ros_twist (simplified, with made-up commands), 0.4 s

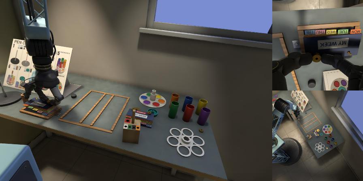R 626 157 852, 4 9 -99, 35 93 10, 17, tips 0 -23 157, 30 110 168, 0 17 160, -30 116 164. Camera 55 -239 1268, 88 -4 -48, 1 -100 9

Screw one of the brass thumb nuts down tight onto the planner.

twist: {linear: {x: 0.005, y: -0.002, z: 0.001}, angular: {x: 0.14, y: -0.14, z: -1.91}}
gripper: {position: 0.001}
thumb: {thumb_x: 0.000, thumb_y: 0.000, thumb_z: 0.000}
index: {index_x: 0.000, index_y: 0.000, index_z: 0.000}
middle: {middle_x: 0.000, middle_y: 0.000, middle_z: 0.000}
ring: {ring_x: 0.000, ring_y: 0.000, ring_z: 0.000}
